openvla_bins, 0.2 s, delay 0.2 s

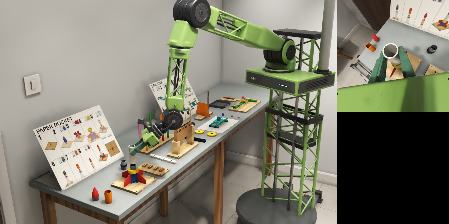R -169 182 1725, -77 63 6, -18 -31 93, 29. Base. Camera 874, -3 -95 -32

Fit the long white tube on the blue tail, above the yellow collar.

128 128 128 128 128 128 60 128 128 128
